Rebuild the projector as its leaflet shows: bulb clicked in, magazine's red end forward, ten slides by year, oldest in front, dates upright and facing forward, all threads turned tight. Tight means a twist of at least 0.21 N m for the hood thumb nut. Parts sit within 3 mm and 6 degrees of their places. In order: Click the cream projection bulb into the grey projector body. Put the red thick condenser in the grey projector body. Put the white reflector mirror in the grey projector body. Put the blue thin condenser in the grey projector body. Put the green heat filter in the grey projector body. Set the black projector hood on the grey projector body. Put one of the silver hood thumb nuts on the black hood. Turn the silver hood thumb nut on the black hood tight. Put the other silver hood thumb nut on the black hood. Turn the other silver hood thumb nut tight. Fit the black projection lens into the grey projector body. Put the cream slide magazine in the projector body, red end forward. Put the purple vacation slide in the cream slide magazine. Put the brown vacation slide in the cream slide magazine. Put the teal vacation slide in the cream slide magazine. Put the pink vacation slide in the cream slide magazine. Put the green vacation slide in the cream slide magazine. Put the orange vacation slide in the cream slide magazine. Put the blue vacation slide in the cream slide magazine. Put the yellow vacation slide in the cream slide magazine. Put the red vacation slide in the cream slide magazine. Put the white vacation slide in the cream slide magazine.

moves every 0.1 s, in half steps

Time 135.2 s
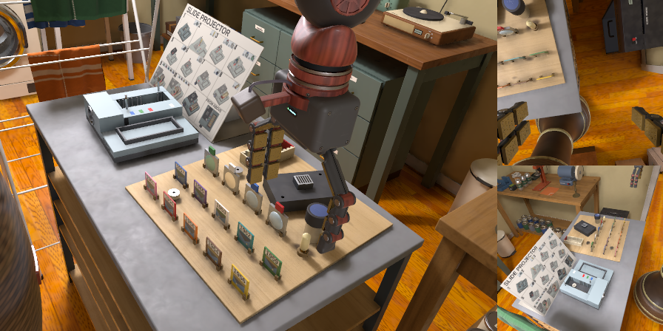C536 R520593353500600500550500413132e449447343

R498496499
B500505500
B500517500
R494498504 B500532500
R490496511 B500542500
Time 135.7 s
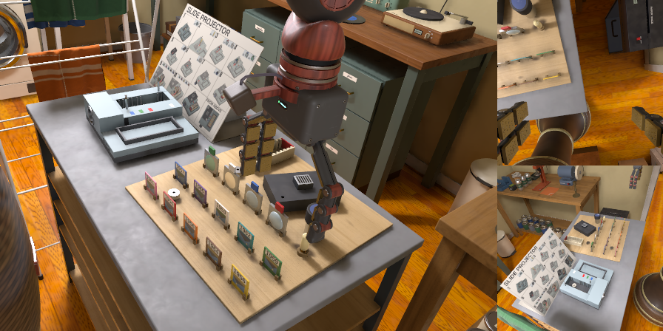C536 R516593360499600500549501413132e445447349

B500542500
B500534500
B500519500
hold
hold
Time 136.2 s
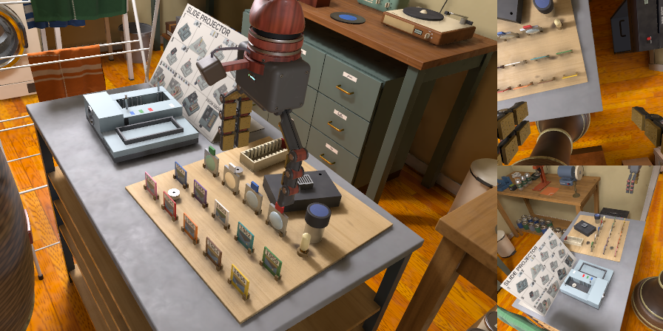C536 R509593372500600499550499413132e439447360

hold
hold
hold
hold
hold
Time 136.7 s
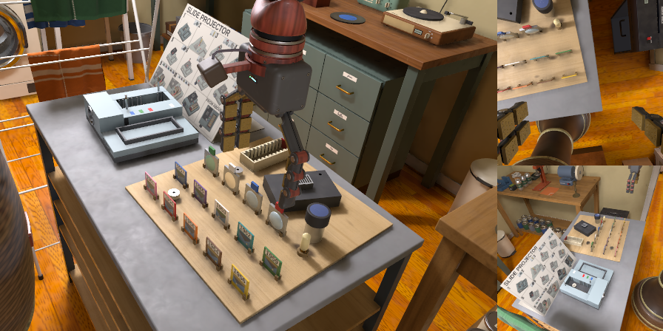C536 R510593371500600500550500413132e439447361

hold
R504482502500496500460
R510474512500488500460
R528506534500472500460
R543558552500458500500
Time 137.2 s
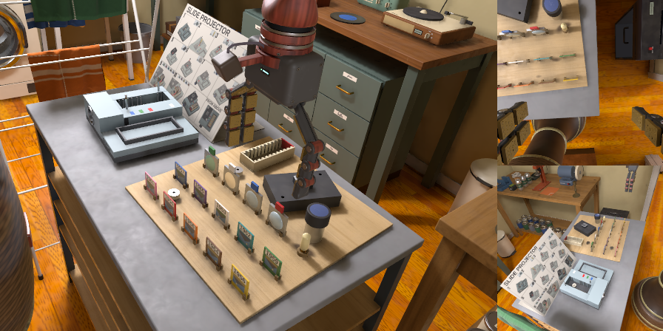C536 R514593375499600500561500421132e440448362

R553592564500450500500
R559596566501448498460
R556594563502446496460
R553590561502446496460
R552590563502446496460
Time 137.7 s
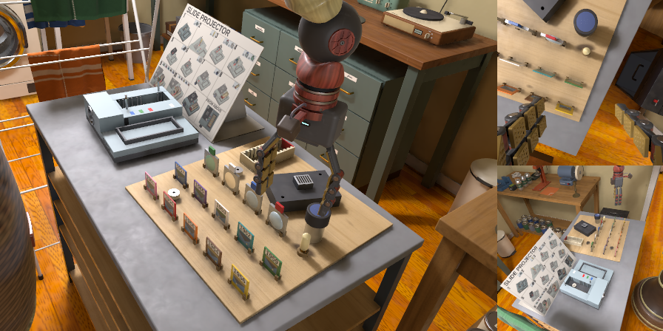C536 R527616390499600499588501453097e461467373

R553590564502448496460
R551586560502452496460
R546576551502456496460
R535564542502464496460
R525552530501472498500
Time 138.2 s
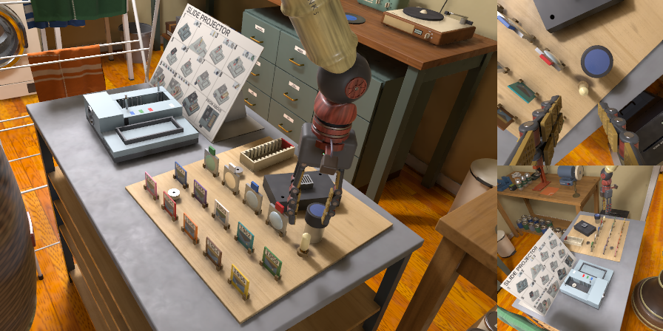C536 R541638405499600499600501494047e474488383

R514540516501484498500
R505528507
R498514499
R498502499
hold
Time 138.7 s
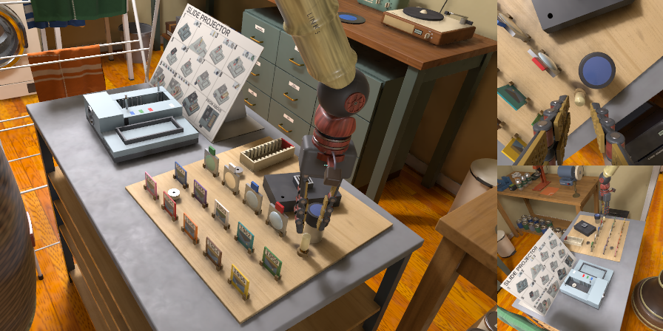C536 R542644407500600499600500499030e477494385

hold
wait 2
R496496498
R496494498
hold
hold
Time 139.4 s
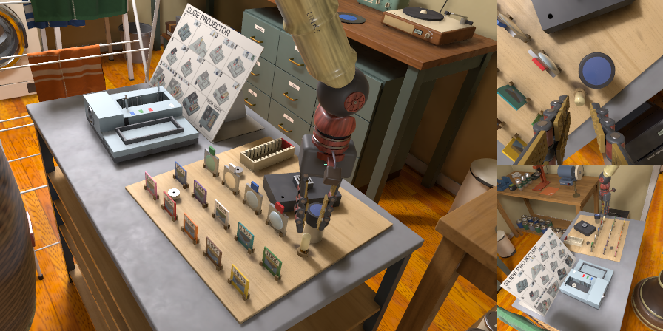C536 R542644407500600499600500499030e477494384

hold
R497512501502500501500
R496528503
R496540503
R499538502503500499500
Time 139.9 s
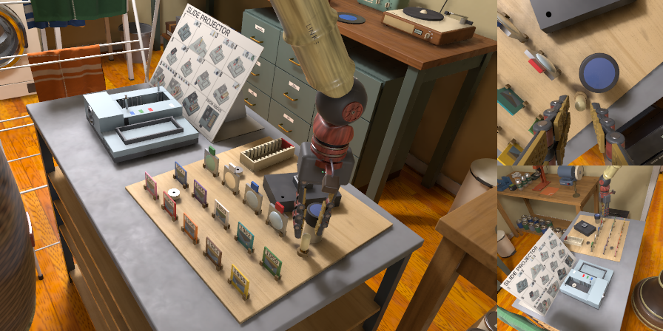C536 R542649407499600500600501499030e478498385

R496534498
R496526498
R498514499
hold
R498496499
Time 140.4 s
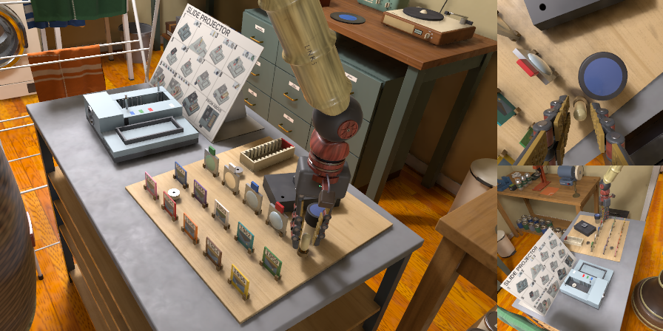C536 R542655407499600501600501499030e480503385

R496496500500500500477
hold
hold
hold
hold
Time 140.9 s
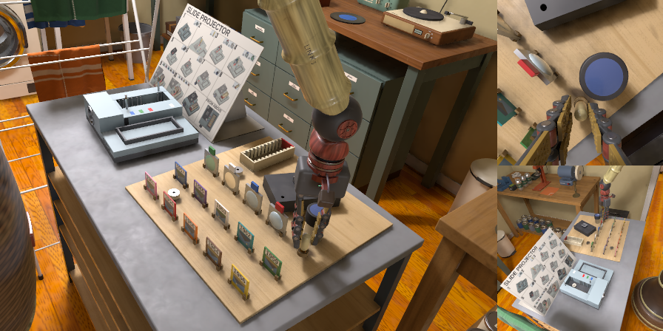C536 R542655408499600501600501499020e480503385

hold
hold
hold
hold
hold
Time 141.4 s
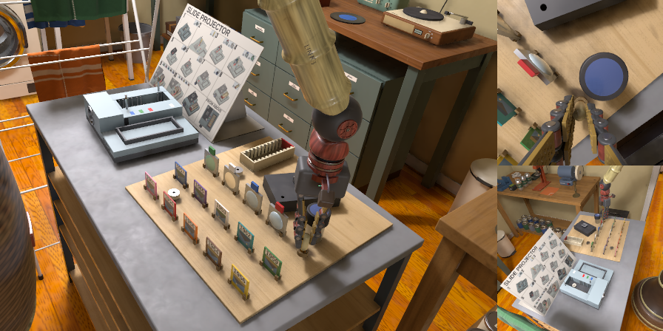C536 R542655408499600501600501499016e480503385

hold
hold
R498468499
R497436501
R492400507
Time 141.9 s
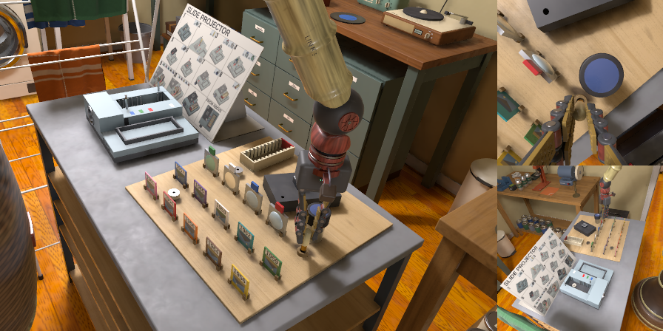C536 R542650408500600501600500499016e478498385

R480388519
R459408551500494500500
R435444584499488502500
R419478603499484502500
R416492608499484502500
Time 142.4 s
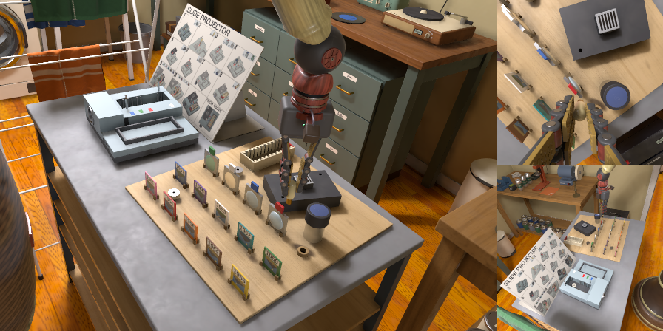C536 R530631423500600501600500506016e467483392

R415500606500486500500
R413500605502486501500
R413498605502486501500
R416498604502486501500
R416500604502486501500
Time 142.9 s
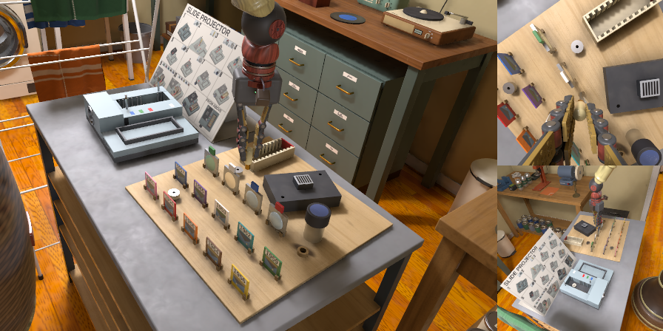C536 R508632450500600500598500518016e455481408

R418500605504486502500
R416500604503486504500
R416500604503486504500
R416500604502486501500
R418498605502486501500
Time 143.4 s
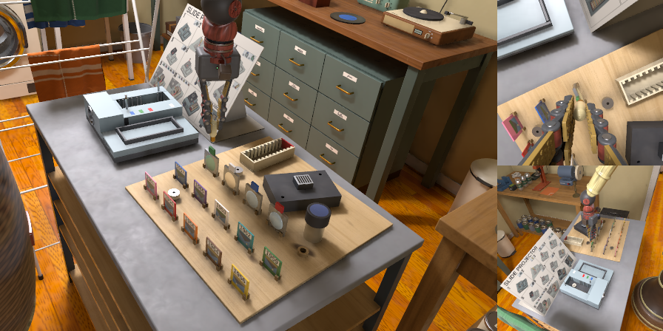C536 R486633478499600501595500530016e442483424

R416498604502486501500
R417500602502486501500
R419500603502486501500
R419500603504486502500
R418498605504486502500
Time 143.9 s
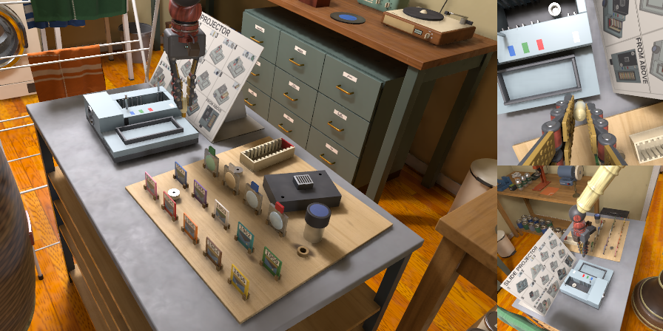C536 R464634505499600500591501542016e430490438

R416498604502486501500
R418498600502486501500
R420500595502486501500
R432502585504488502500
R444508569502490501500
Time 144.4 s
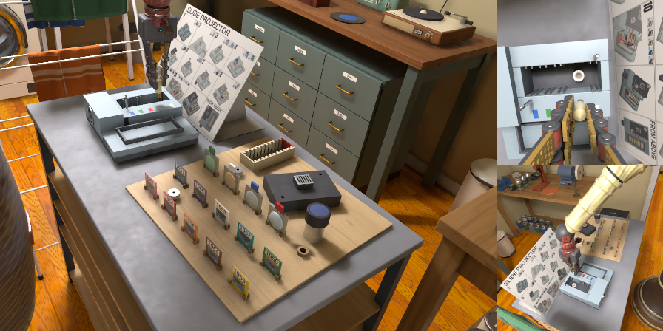C536 R445634529499600500585501552016e417501450

R465526541502494501500
R484538519
R496536503
R499522497
R500508496
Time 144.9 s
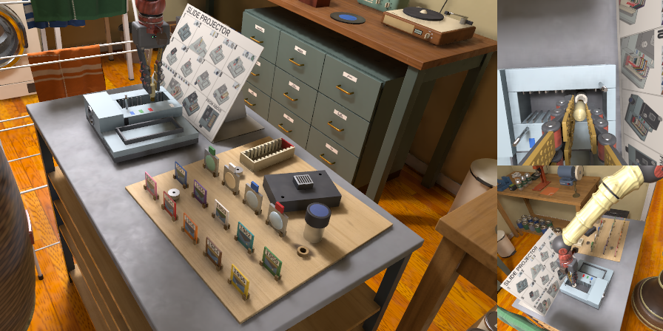C536 R439643537498600501584501555016e415510454

hold
hold
hold
hold
hold
R500494496
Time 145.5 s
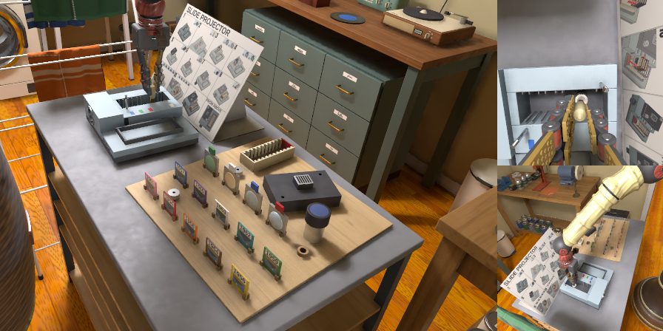C536 R439643537498600501584501555016e415510455

hold
hold
hold
R500496496
R502498496
R503502495502498501500
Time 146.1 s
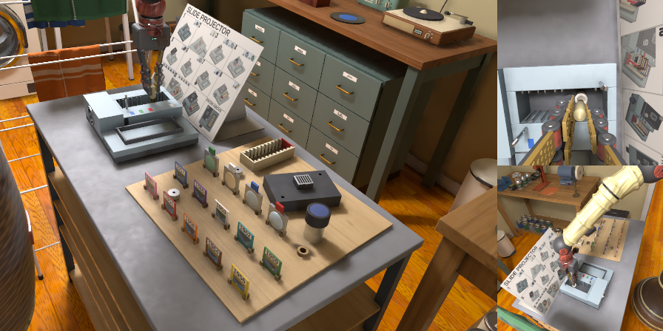C536 R439644537498600501583501555016e415510454

R502504496
R500506496
R499506497
R499508497
R499506497
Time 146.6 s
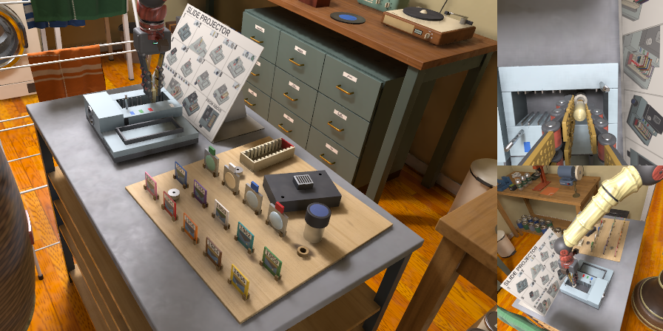C536 R439646536498600501583501556016e416512455

R499506497
R500506496
R500508496
R499508497
R497508496
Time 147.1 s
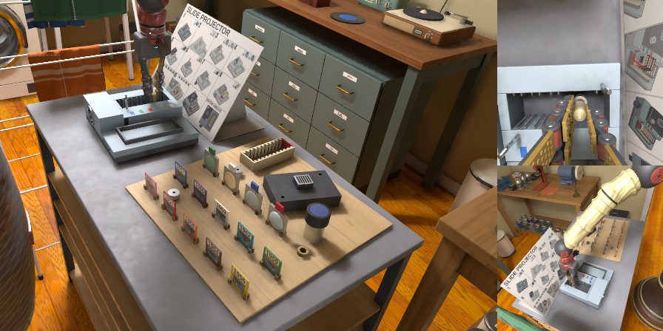C536 R439649536498600502583501556016e416514455

R497506496
R499506497
R500506496
R500510496
R500514496
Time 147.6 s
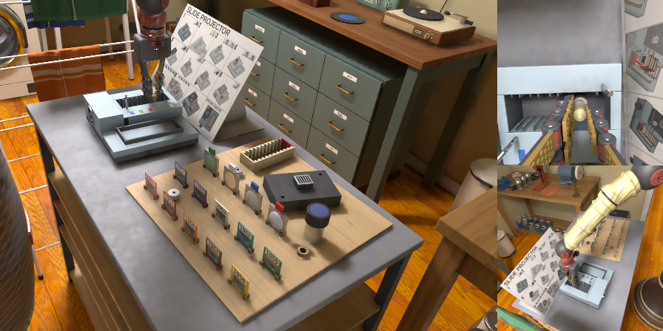C536 R439650537498600502583501556016e416516456

R498518495
R498524495
R498526495
R499498497
hold
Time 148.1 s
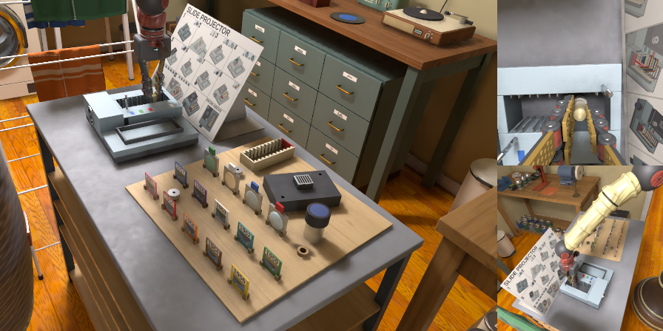C536 R439651537498600502583501556016e416517456

hold
hold
hold
hold
R498494495
R498492495
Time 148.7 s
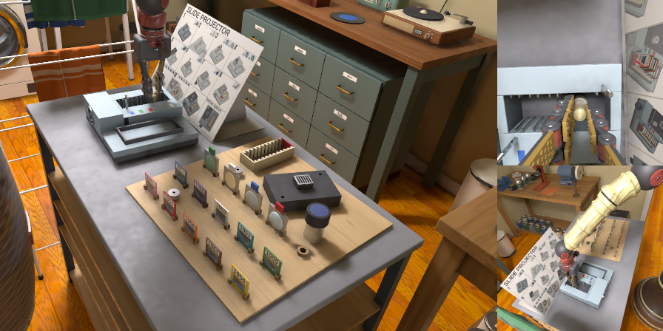C536 R439651537498600502583501556016e416516456

hold
hold
hold
R500498496
R500502496
R500506496
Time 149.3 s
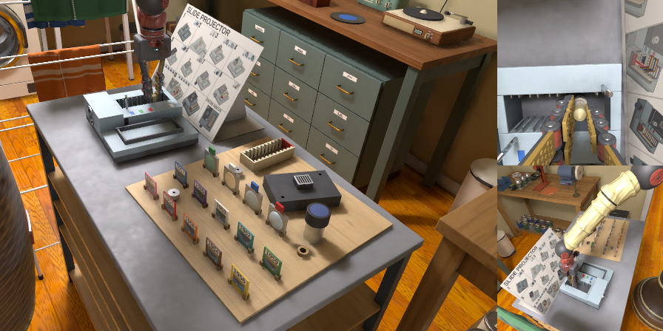C536 R439651537498600502583501556016e416516455

R498510495
R498514495
R498518495
R498522495
R498526495
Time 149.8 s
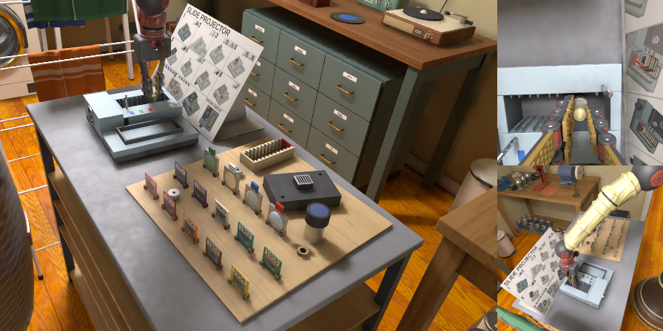C536 R439651537498600502583501556016e416517456

R498530495
R498534495
R500498500
R499496497
hold
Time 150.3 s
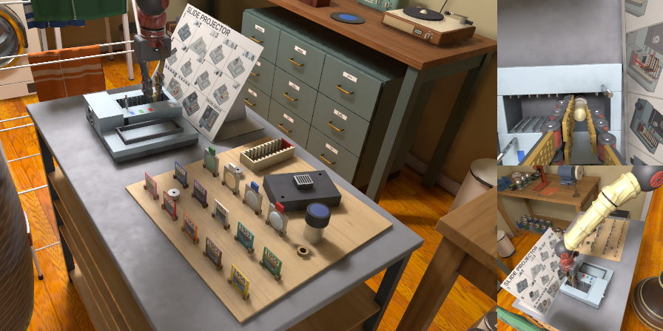C536 R439651537498600501583501556016e416517456

hold
hold
hold
R497494496
R497490496
hold
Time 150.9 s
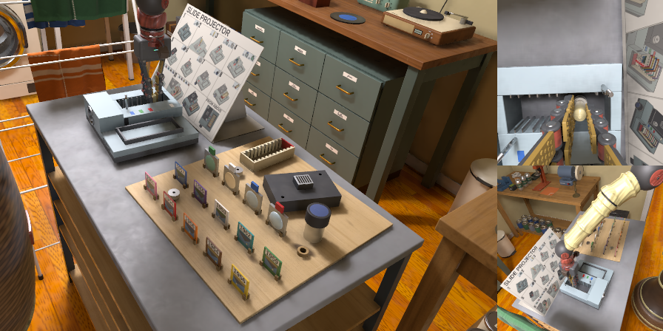C536 R439651537498600502583501556015e416516456

hold
R498494495
hold
hold
hold
R498494495500500500512
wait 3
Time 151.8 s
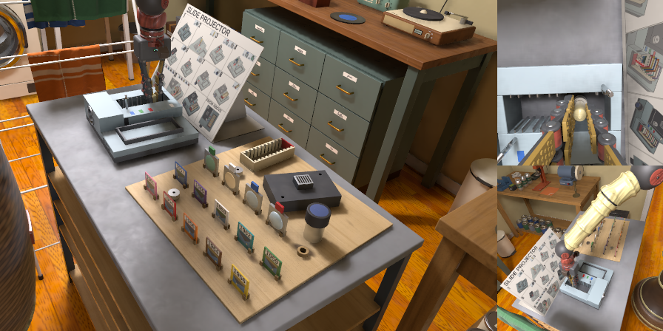C536 R439651537498600502583501556017e416515455

hold
hold
hold
hold
R499486497
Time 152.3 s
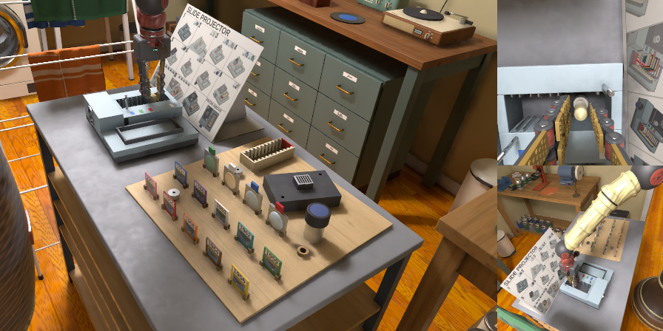C536 R439651536498600502583501556028e416515455

R500458496
R511438481
R537442447
R563464413500498500500
R578480395
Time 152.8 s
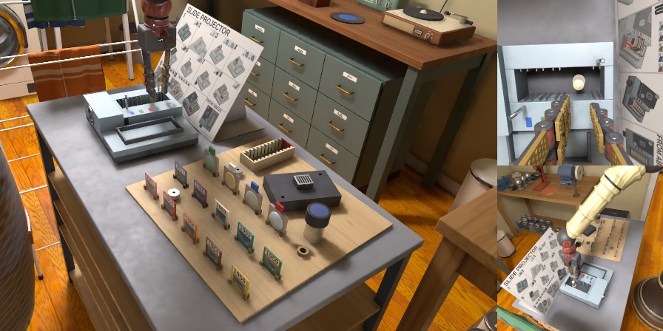C536 R446641527498600502583500556028e420502449

R582490391498498499488
R580494390498498499500
R579496392498496499500
R579494392
R580494390496498498500
